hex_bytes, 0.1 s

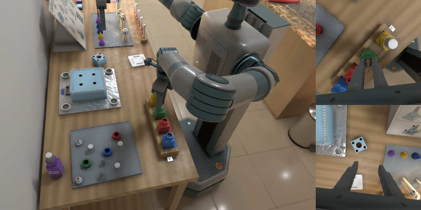R -230 699 1149, 0 100 0, -20 0 98, 56. L 81 795 695, -1 100 -1, 43 1 90, 19. Base. Camera 1767, 7 75 65, 100 -9 0

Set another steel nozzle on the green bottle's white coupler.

8008008008008008008FA800800800800800800FFF800800800
